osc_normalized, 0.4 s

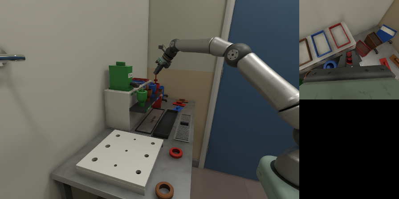R 701 -435 305, 57 -23 -79, -37 -93 0, 15. Base. Camera 438 548 437, 28 -91 -31, -95 -31 3

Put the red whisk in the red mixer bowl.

[0.001, 0.001, -0.262, 0.000, 0.000, 0.000, 1.00, 0.000, 0.000, 0.000]
